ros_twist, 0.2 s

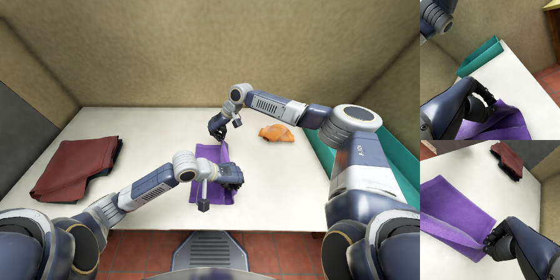R 527 -47 101, 0 -24 -97, 0 97 -24, 0, tips 15 36 125, 22 52 126, 3 52 125, -13 47 122, -28 49 109. L 302 -90 91, 2 -22 -97, -17 96 -22, 0, tips 15 -37 124, 22 -52 126, 9 -53 127, -13 -47 122, -28 -49 109. Base. Head 0 52. Camera 109 0 619, 62 0 -79, 0 -100 0

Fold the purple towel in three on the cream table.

right_twist: {linear: {x: -0.002, y: -0.062, z: 0.029}, angular: {x: 0.20, y: 0.03, z: 0.00}}
right_gripper: {position: 0.000}
right_thumb: {thumb_x: 0.000, thumb_y: 0.000, thumb_z: 0.000}
right_index: {index_x: 0.000, index_y: 0.000, index_z: 0.000}
right_middle: {middle_x: 0.000, middle_y: 0.000, middle_z: 0.000}
right_ring: {ring_x: 0.000, ring_y: 0.000, ring_z: 0.000}
right_little: {little_x: 0.000, little_y: 0.000, little_z: 0.000}
left_twist: {linear: {x: -0.027, y: 0.025, z: 0.034}, angular: {x: -0.16, y: -0.04, z: -0.36}}
left_gripper: {position: 0.000}
left_thumb: {thumb_x: 0.000, thumb_y: 0.000, thumb_z: 0.000}
left_index: {index_x: 0.000, index_y: 0.000, index_z: 0.000}
left_middle: {middle_x: 0.000, middle_y: 0.000, middle_z: 0.000}
left_ring: {ring_x: 0.000, ring_y: 0.000, ring_z: 0.000}
left_little: {little_x: 0.000, little_y: 0.000, little_z: 0.000}
cmd_vel: {linear: {x: 0.000, y: 0.000}, angular: {z: 0.00}}
head: {pan: 0.00, tilt: 0.00}
